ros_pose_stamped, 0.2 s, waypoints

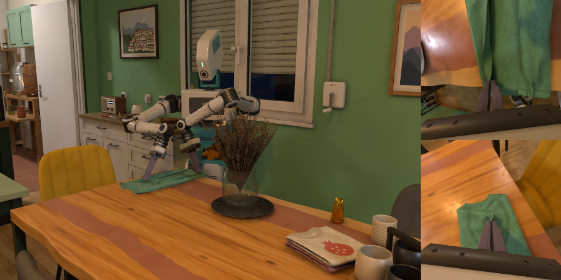R 567 -191 793, 43 -27 -86, -81 -54 -24, 4. L 360 12 785, 23 37 -90, -48 -76 -43, 4. Base. Camera 2194 561 1342, -95 -25 -20, -25 97 0
right_pose: {position: {x: 0.5669, y: -0.1913, z: 0.7930}, orientation: {x: 0.837, y: -0.479, z: 0.265, w: 0.011}}
right_gripper: {position: 0.0037}
left_pose: {position: {x: 0.3604, y: 0.0124, z: 0.7854}, orientation: {x: -0.937, y: 0.271, z: -0.061, w: 0.212}}
left_gripper: {position: 0.0044}
base: {forward: 0.0000, left: 0.0000, turn_left: 0.000}

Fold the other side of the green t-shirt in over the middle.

right_pose: {position: {x: 0.5650, y: -0.1960, z: 0.7921}, orientation: {x: 0.843, y: -0.472, z: 0.256, w: 0.029}}
right_gripper: {position: 0.0033}
left_pose: {position: {x: 0.3599, y: 0.0122, z: 0.7848}, orientation: {x: -0.945, y: 0.273, z: -0.048, w: 0.174}}
left_gripper: {position: 0.0030}
